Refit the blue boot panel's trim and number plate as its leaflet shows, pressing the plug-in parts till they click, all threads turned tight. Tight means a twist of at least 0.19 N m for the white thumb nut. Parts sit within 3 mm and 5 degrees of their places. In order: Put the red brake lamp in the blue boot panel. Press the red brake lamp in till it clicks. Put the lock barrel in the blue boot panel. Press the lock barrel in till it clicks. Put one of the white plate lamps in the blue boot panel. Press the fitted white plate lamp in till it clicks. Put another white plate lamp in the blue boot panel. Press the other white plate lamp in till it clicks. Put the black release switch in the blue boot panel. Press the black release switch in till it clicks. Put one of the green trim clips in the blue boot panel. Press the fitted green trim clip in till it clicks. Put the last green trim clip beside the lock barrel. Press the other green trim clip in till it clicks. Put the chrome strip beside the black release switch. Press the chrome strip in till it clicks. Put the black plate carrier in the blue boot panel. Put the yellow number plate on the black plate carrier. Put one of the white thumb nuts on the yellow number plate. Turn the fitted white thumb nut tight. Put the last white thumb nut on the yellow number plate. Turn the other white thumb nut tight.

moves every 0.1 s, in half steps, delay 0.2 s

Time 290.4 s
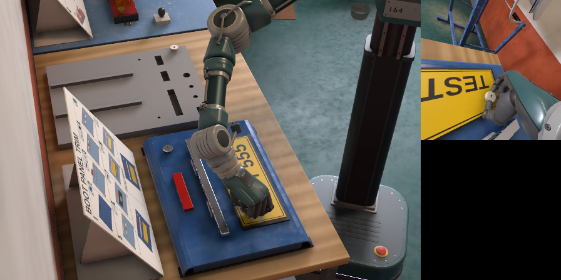C543 R530808511498600497589501455011t517527606i518563608m507543572r491540564l479539558e519732595

R500500503500554500500t503525487m500500497r500500497l500500498
R500500503500578500500m500500497l500500498
R500500503500580500500m500500497r499500497l500500498
R500500503502574501500
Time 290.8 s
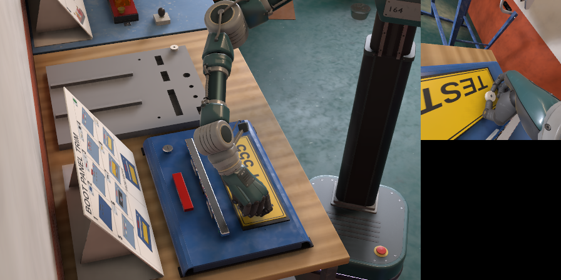C543 R530808511497600498577501436010t517528607i518564608m507543568r491540561l479540555e518732599

R500500503502570501500i505476484m500500497r500501497l500501498
R502502504500566500500e494498523
R502502504498562499500e501520526
R503500502498554499500m500501498r500501499l500501499
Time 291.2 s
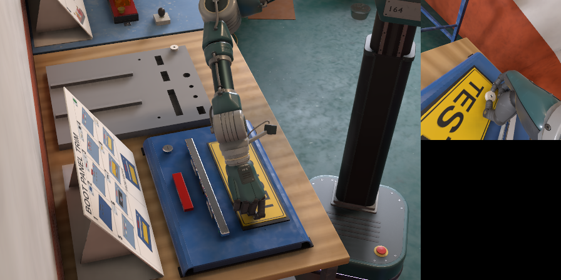C543 R530808511496600500531501405010t517528607i518564608m507543565r490541558l479540552e513727608

R502500501500532500500e506522512
hold
Rm500501500r499501499
hold
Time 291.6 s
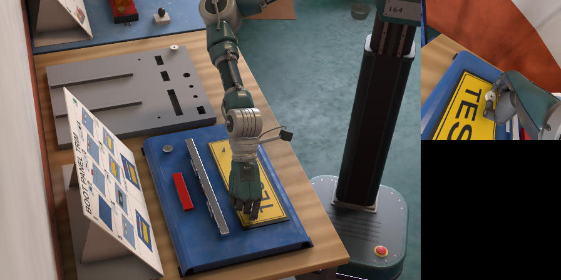C543 R530808511497600500507500400011t517529607i518564608m507544563r490541557l478541551e514732611

R502500501500504500500
R503502502500528500500e510526507
R503502502502558501500e525558513
R502502504500576500500e538580513
R500502503500556500500
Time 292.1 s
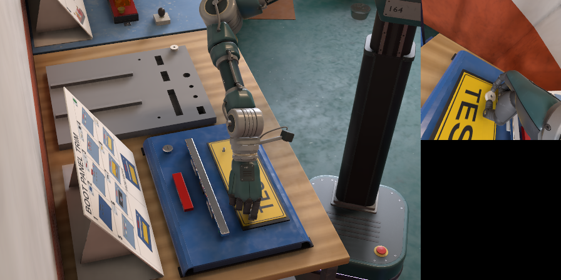C543 R530808511497600501501501400011t517528607i518564608m507545563r490542556l478541551e515733611

hold
hold
hold
R500502503502548501500
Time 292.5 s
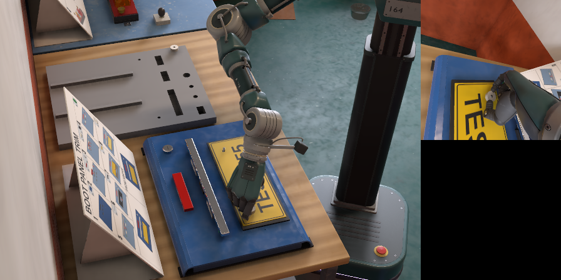C543 R530808511497600502466501406011t516529607i518564608m507545563r490542556l478541551e520743612

R499502504502586501500
R502500504500574500500
R500500503500534500500
hold
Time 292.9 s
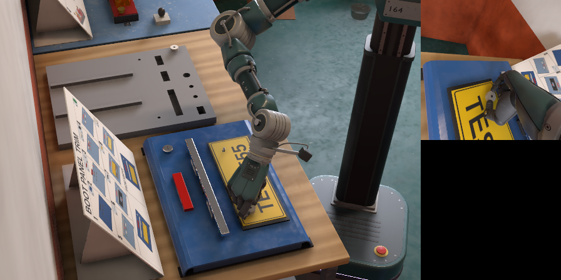C543 R530808511498600503436501423011t515529607i518564608m507545563r490542556l478541551e525750608

hold
R500500503502546501500
R502500504502586501500
R503500502502572501500t506524486i505477485r500501499
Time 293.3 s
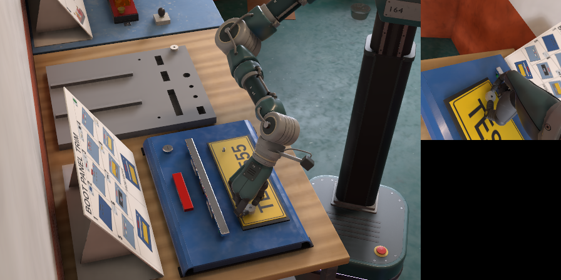C543 R530808511498600503429501429011t515529607i518563608m507545563r490542556l478541551e527752606

R503500502500532500500
hold
R503500502500502500500
hold
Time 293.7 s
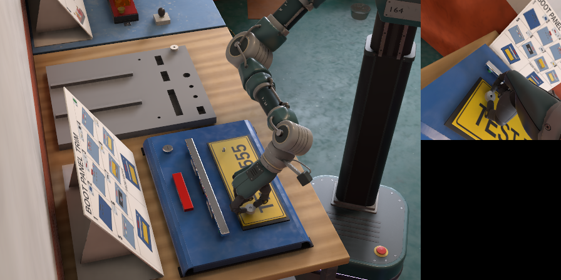C543 R530808512499600503408500462010t514529607i518563608m507545563r490543556l478541551e533756601

R502502501502526501500t508524486
R503502502500570500500
R503502502500582500500
R503500502500552500500
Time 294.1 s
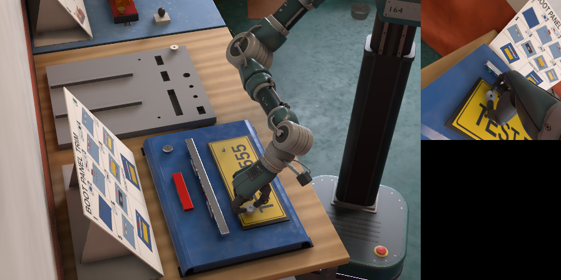C543 R530808512499600503406500467010t514529607i518563608m507545563r490543556l478541551e534757599

R503500502
hold
Rt510524485
R503502502502506501500
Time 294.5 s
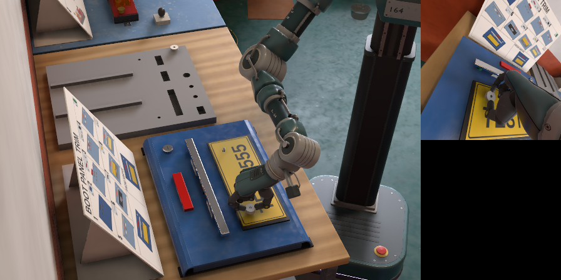C543 R530808512501600503400500503010t513529607i519563608m507545563r490543556l478541551e541759592

R503502502501526498500e515496476
R503502502501546498500
R503500502500540500500
hold
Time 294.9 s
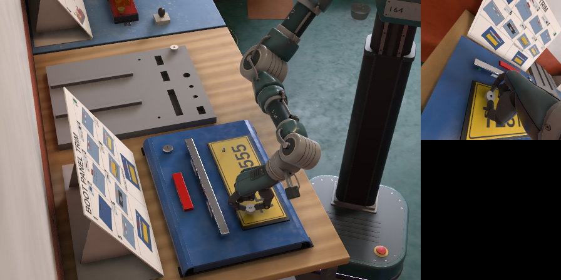C543 R530808512501600503400500508010t514529607i519563608m507545563r490543556l478541551e542759590

hold
hold
R503502502501526498500
R503502502501548498500t510525484
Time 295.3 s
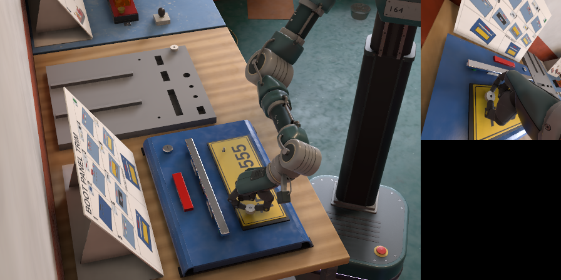C543 R530808512501600503403500525010t514529607i519563608m507545563r490543556l478541551e545759587

R504500501500542500500
hold
hold
hold
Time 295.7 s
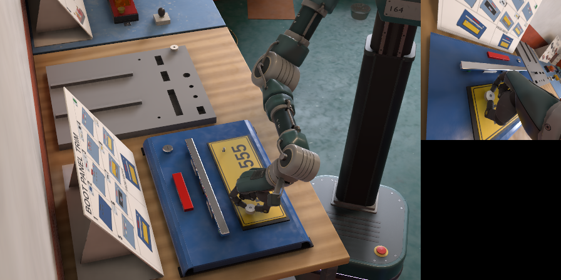C543 R531808512502600503410501544010t514529607i519563608m507545563r490543556l478541551e549759582

R503500500500526500500e509488474
R504500498500546500500e492460457
R502500497500542500500t511525484i504477485e484456461
hold
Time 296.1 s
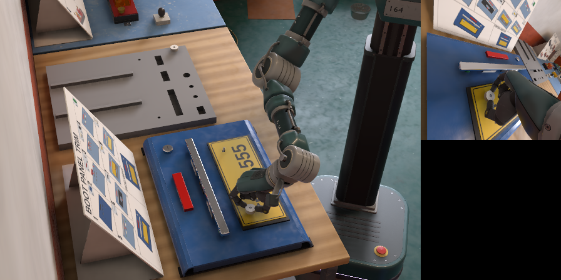C543 R531808512502600503415501553010t514530607i518563608m507545563r490543556l478541551e549756579

Ri505478486
hold
hold
Rt506513494i502488494
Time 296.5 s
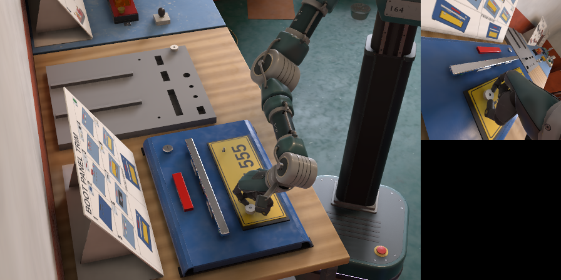C543 R532808513503600503423501564008t515531607i518563608m507545563r490543556l478541551e548753577

R495498494500498500500t500499500i500499500
Ri500501500
R496500495499492502500t500498500i500502500
R498498496497460500500t502497500i500502500
R498498499497424500500t501497500i500502499
R499496502498400499500t501493501i499506499m500499504r500499504l500499502
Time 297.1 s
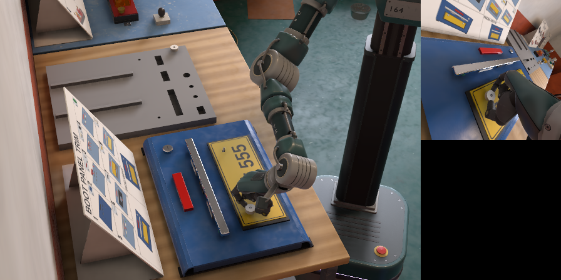C543 R531808511502600503417500555012t514528607i517566609m507545563r490543556l478541551e546754579

R500498503500394500500t502493500i499505499m500499506l501498505e428482572
R500498500499392502500t502497499m500500506r500497504l500499504
R500498500497392500500t502501499m500500506r500499505
R502498501498392499500m499499505r500499505l500500502
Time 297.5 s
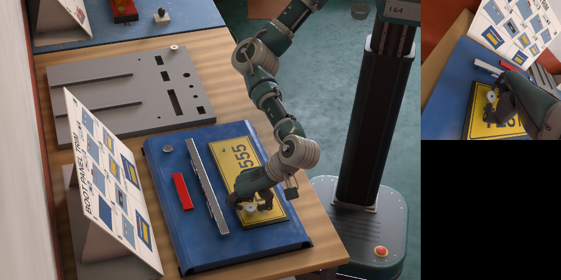C543 R530808512500600504401500487021t516521607i517571607m507544569r490541560l478540555e533751593

R502498501498392499500r500500504e438452569
R503498500498392499500m500500502
R502498497498394499500r500500501l500500502
R502496497497400498500r500500501
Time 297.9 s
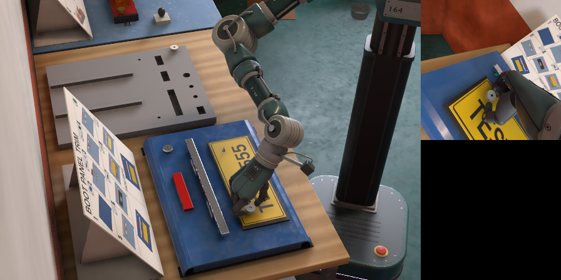C543 R530809512497600504429501429019t517523606i517571607m506543573r490540565l478540557e523745604

R501496498497408498500e468442514
R501496498497418498500l501500501
R500496497498428499500
R500496497498434499500l501499501
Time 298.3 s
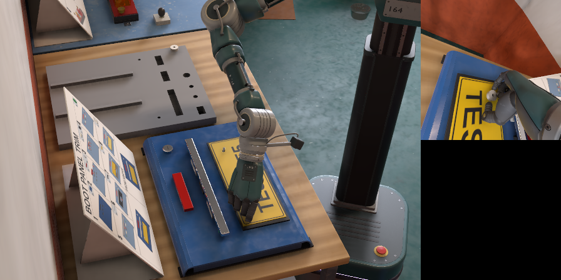C543 R530809512496600502496502400019t517523606i517571607m506544574r490540566l478540559e515732611

R500494497498436499500
R501496498498436499500
R504498498498434499500
R506498499498432499500
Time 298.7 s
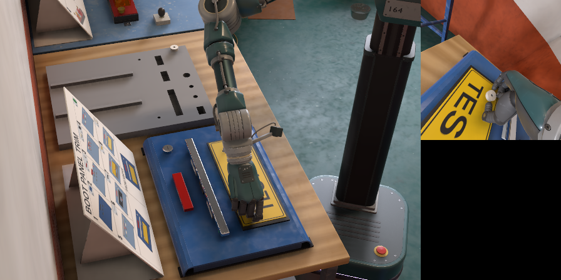C543 R530809511496600500535501406019t517523606i517571607m506544574r490540566l479539560e514729609

R504498501498420499500
R504496501498408499500
R506496499498428499500
R504498501498464499500
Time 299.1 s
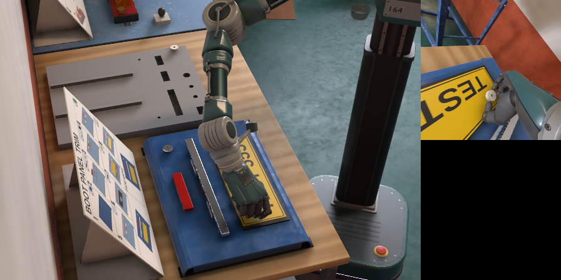C543 R530809511498600498581501442019t517523606i517571607m506544574r490540566l479539560e518734599

R502498504
hold
hold
hold
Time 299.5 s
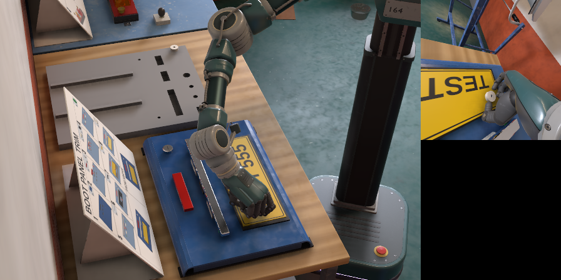C543 R530808511499600497590499455019t517523606i517571607m506544574r490540566l479539560e520735596

Rt500501500i500499500
Rt501505500i501495500
hold
Ri500495500
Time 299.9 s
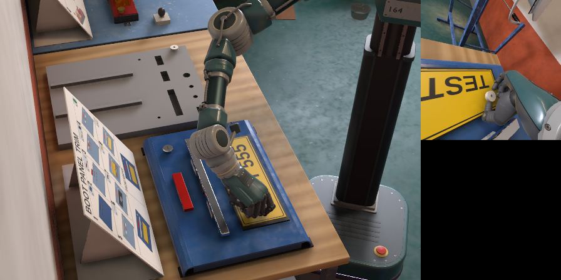C543 R530808511499600497589500455018t517524606i517570607m506544574r490540566l479539560e520735596

Rt500501500i500495500
Rt499496500i500495500
Rt500504497i501494497m500500499r500500499l500500499
Rt501515494i503486492m500500497r500500497l500500497
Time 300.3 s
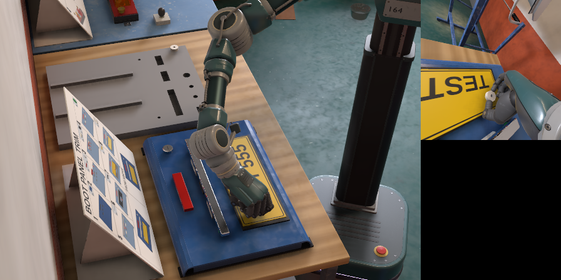C543 R530808511499600497589500455012t517527607i518564608m506544574r490540566l479539560e520735596

R500500503502504501500t502522490i504481488l501500497
R500500503502534501500t502520491m500500497r500500497
R500500503500570503500t502522490i504478487m500500497r500500497l501501497
R500500503499572502500t504525488i504476485m500500497
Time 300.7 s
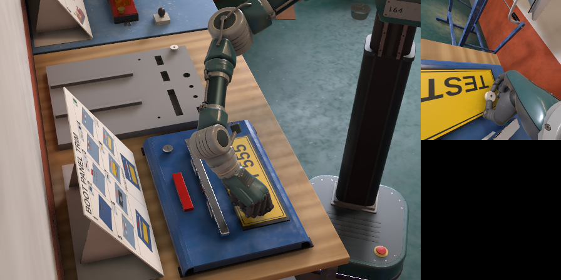C543 R530808511498600498588500453011t517528606i518564608m507544571r490540563l479539557e520735596

R502500501498542499500t507524487m500500497r500500497l500500498
Rt509524486i504476484m500500497r500500497l500500498
Rm500500497l500500498
hold
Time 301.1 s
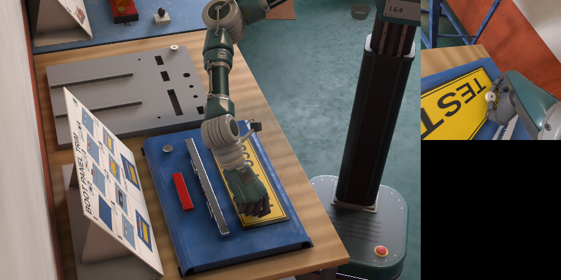C543 R530808511497600498565500424010t512529607i519563608m507544567r490540560l479540554e516733604

R502500501500506500500m500500497r500501498l500501498
R502502501500528500500
R502502501500544500500
R505502504500534500500t509524486m500501499r499502499l500501499
